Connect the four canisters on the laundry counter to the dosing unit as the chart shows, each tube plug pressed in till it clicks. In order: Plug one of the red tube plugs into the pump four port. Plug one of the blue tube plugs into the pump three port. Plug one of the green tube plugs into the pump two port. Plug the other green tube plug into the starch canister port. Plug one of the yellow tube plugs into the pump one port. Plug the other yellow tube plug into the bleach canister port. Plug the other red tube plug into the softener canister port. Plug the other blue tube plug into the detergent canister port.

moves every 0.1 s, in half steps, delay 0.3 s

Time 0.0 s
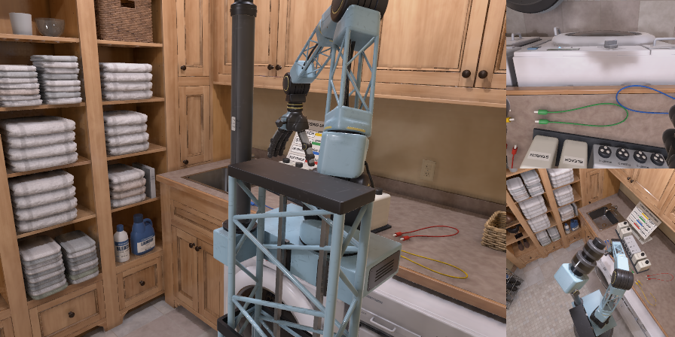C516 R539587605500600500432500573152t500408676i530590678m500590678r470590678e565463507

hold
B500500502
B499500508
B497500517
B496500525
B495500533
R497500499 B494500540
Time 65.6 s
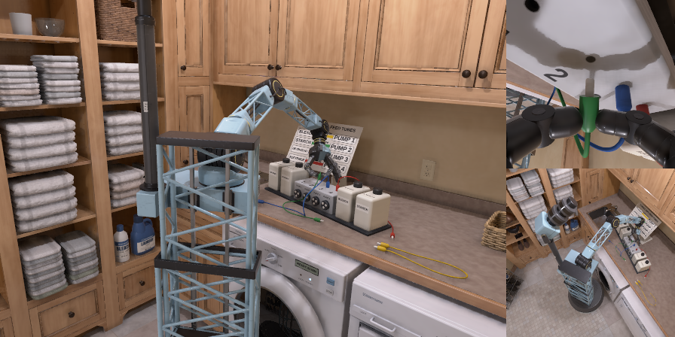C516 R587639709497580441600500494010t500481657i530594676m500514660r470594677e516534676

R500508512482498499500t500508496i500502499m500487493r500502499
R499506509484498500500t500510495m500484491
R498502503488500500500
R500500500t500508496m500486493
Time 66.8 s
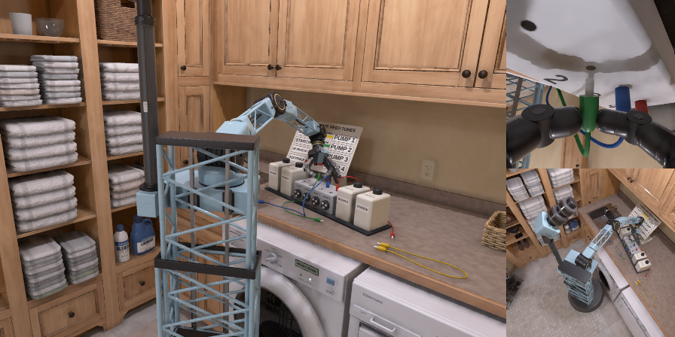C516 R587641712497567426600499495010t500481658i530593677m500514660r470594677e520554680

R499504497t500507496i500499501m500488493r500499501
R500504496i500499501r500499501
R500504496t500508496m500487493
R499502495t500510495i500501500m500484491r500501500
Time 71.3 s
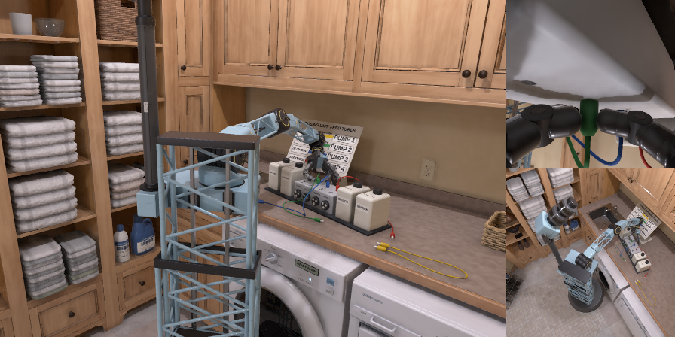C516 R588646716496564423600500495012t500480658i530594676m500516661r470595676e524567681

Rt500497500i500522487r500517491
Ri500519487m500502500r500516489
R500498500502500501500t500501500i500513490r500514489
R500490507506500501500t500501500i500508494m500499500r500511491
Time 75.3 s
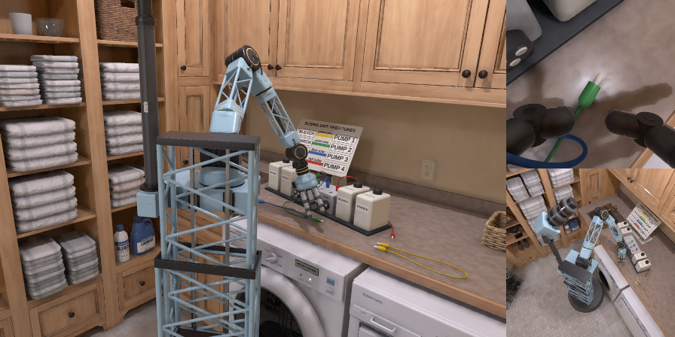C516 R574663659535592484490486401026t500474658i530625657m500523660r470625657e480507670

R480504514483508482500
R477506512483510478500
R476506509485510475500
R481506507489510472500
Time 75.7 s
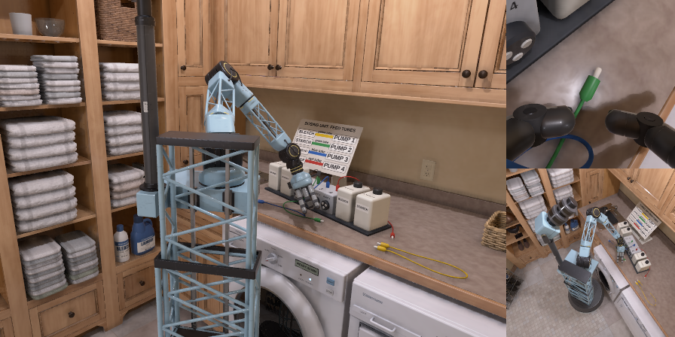C516 R571663662542586470482475405026t500474658i530625657m500523660r470625657e455526680

R501510498496508467500
R517512491503506464500
R521512489509502470500
R516508493511500478500
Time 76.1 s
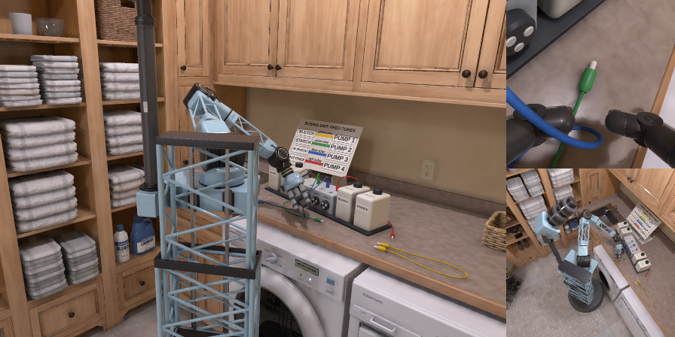C516 R567664664554573459469471409026t500474658i530625657m500523660r470625657e432552682

hold
R503502499502498497500
hold
hold
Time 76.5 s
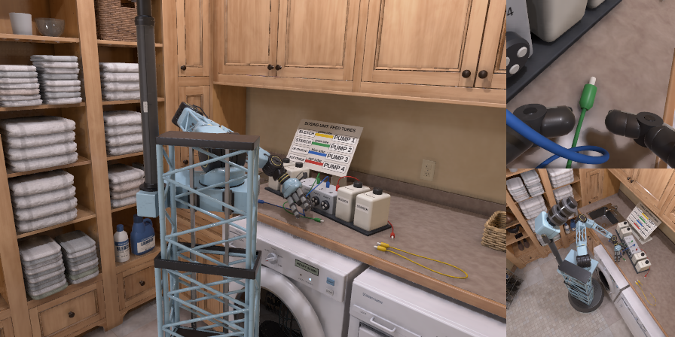C516 R571666662567564461463483409026t500474658i530625657m500523660r470625657e424565681

R502500497
R512504491
R523510486
R529514483
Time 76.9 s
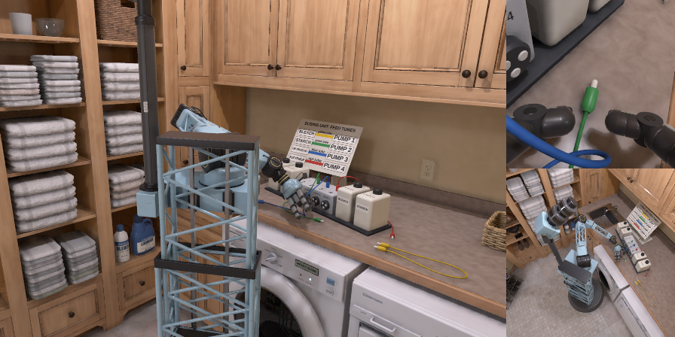C516 R571666662567563462463484408026t500474658i530625657m500523660r470625657e424565681

R529516483
R523520486
R518524490
R509526494
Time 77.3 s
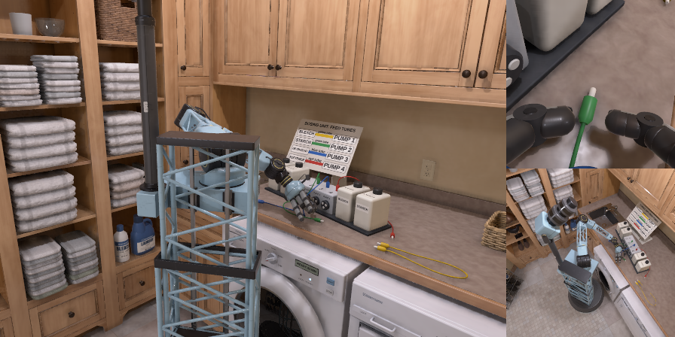C516 R576668659567563462463484408026t500474658i530625657m500523660r470625657e430566683

R502524497
R501520498
R498514499502504501500
R495506497502514501500
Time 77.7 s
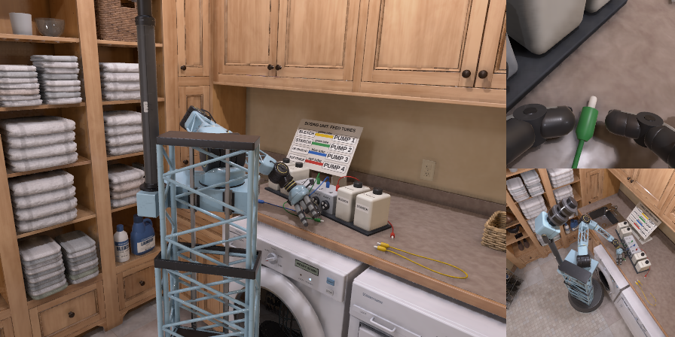C516 R579674657567563462463484408026t500474658i530625657m500523660r470625657e434570685

R492502493500524500500
R491504492500528500500
R492508493500524500500
R497508493499514502500
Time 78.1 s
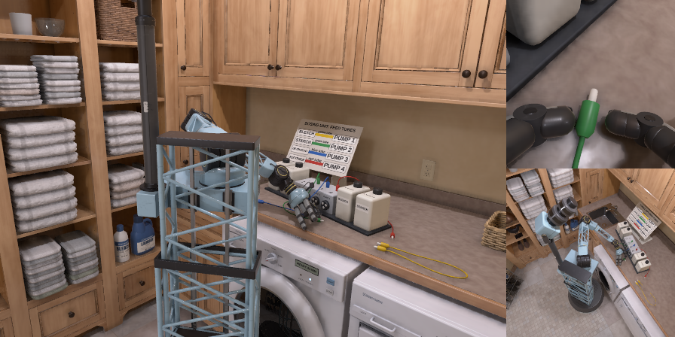C516 R578676656564564458457484411026t500474658i530625657m500523660r470625657e434574685

R499510495
hold
R500510496497500501500t500502501m500498500
Rt500505501m500495500
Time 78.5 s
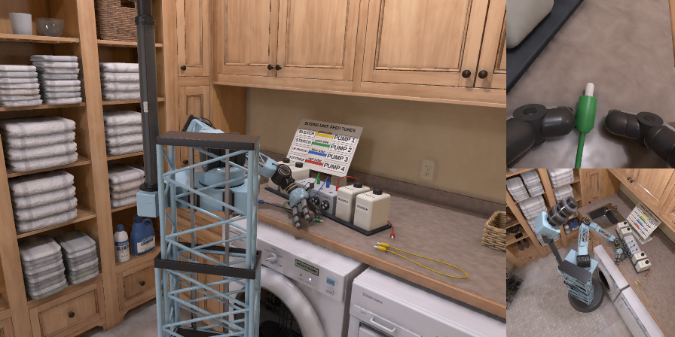C516 R577677655558564449445485418026t500474657i530625657m500523660r470625657e435578685

R499508495
R499508495m500495500
Rm500495500
Rt500503500m500495500
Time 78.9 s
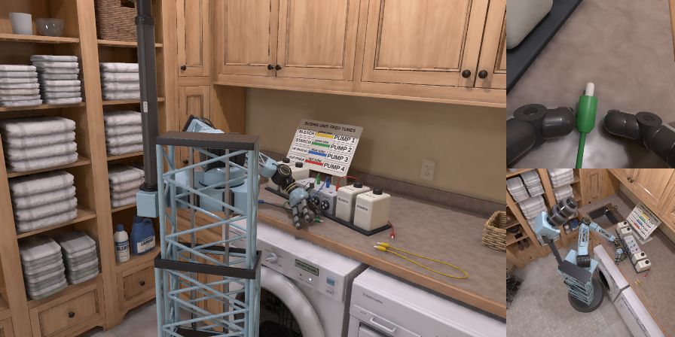C516 R577677655558564450445486418021t500476657i530625657m500520660r470625657e434578685

Rt500504500m500495500
Rm500500501
Rt500503499i500498502m500494497r500498502
Rt500508496i500493506m500485491r500493506
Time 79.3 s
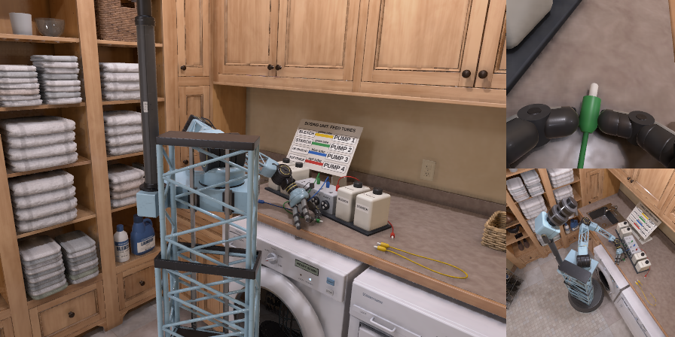C516 R577677655558564450445486418014t500478657i530625657m500515660r470625657e434578685

Rt500513492m500476484
Rt500514493i500492506r500492506
R499508497t500515493i500492506m500476484r500492506
R499508497i500492506r500492506
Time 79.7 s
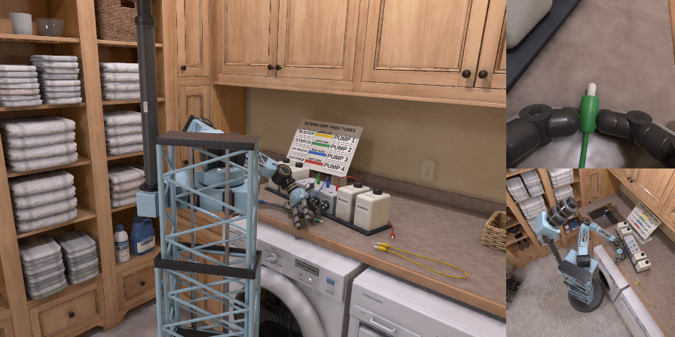C516 R577677655558564449445485418011t500479657i530621660m500514660r470621660e435578685

Ri500492505
Ri500492505r500492506
Ri500492505m500476484
Ri500492505
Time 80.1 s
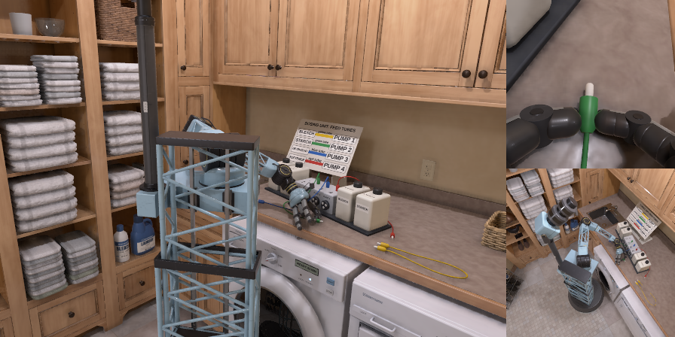C516 R577677655557564449445485418010t500480657i530612667m500513660r470618662e435578685

Ri500492505
hold
hold
hold
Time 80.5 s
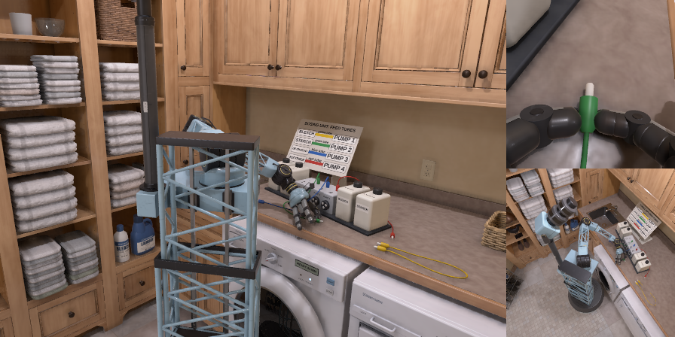C516 R576677655557564449444484418010t500480657i530602673m500513660r470617663e435578686

R501494498e493504500
R501486498e489510496
R501474498r500492505e481510493
R498466499t500513493m500478486r500492505e483490497
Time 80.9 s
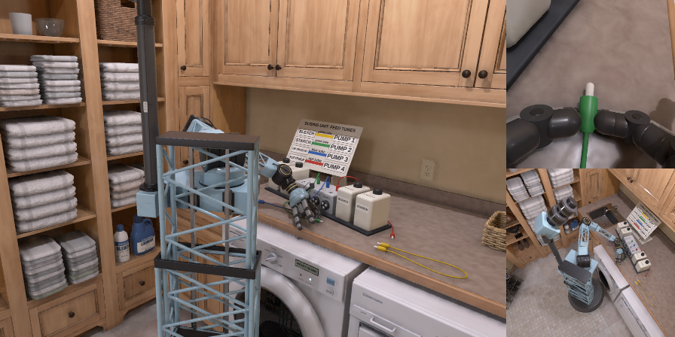C516 R576676655557564449445484418010t500480657i530598675m500513660r470616665e435578685

R497464501508496502500t500510496i500498500m500483490r500492505e497454498
R499468502515494507500t500506497i500498501m500488493r500492505e515414502
R502472497519494511500m500489494r500492505e535394505
R504474493521494515500t500507497i500497501m500488493r500494503e553378502
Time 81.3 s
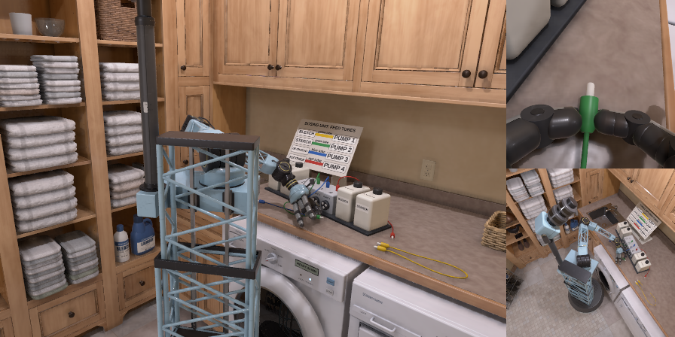C516 R576670655557566451446485417009t500480657i530597676m500513660r470606671e432575685

R509470485521494515500t500510495i500499500m500484490r500497501e563370496
R517454473518494516500t500508496m500486492e574368489
R522442464518494516500t500510495i500499500m500484490r500498500e580368480
R524442461516496517500t500512494i500499500m500481488r500497501e582378472
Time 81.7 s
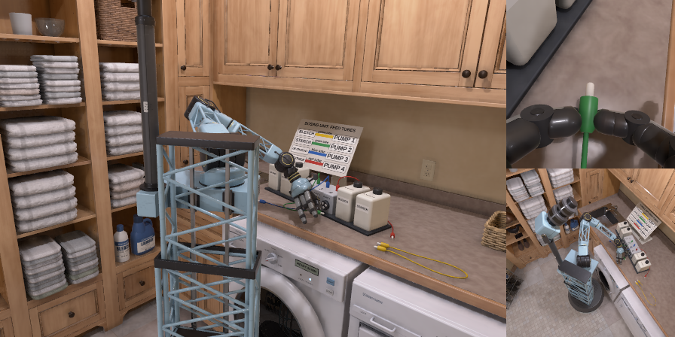C516 R577664654553577464451493413009t500480657i530594677m500513660r470597676e442550685

R525448459513498517500t500513493m500479486e582392468
R525452459513498517500t500515492m500477485e587396461
R524454456513496517500t500516491i500501500m500475484e587396452
R529450452514496520500e596398441
